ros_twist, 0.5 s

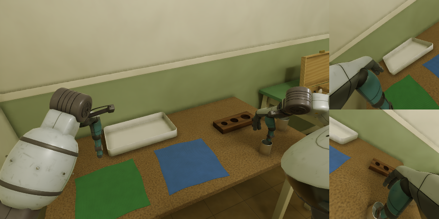R 643 -353 104, 0 0 -100, 99 -17 0, 73, tips 21 11 154, 30 105 155, 6 105 154. L 736 382 233, 0 0 -100, -100 0 0, 119, tips 22 14 152, 30 -130 154, 6 -130 154. Base. Camera 104 299 671, 84 -26 -48, -34 -94 -8

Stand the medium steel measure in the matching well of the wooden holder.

right_twist: {linear: {x: -0.040, y: -0.002, z: -0.001}, angular: {x: 0.00, y: 0.00, z: 0.00}}
right_gripper: {position: 0.074}
right_thumb: {thumb_x: 0.000, thumb_y: 0.000, thumb_z: 0.000}
right_index: {index_x: 0.000, index_y: 0.000, index_z: 0.000}
right_middle: {middle_x: 0.000, middle_y: 0.000, middle_z: 0.000}
left_twist: {linear: {x: 0.000, y: 0.000, z: 0.000}, angular: {x: 0.00, y: 0.00, z: 0.00}}
left_gripper: {position: 0.119}
left_thumb: {thumb_x: 0.000, thumb_y: 0.000, thumb_z: 0.000}
left_index: {index_x: 0.000, index_y: 0.000, index_z: 0.000}
left_middle: {middle_x: 0.000, middle_y: 0.000, middle_z: 0.000}
cmd_vel: {linear: {x: 0.000, y: 0.000}, angular: {z: 0.000}}
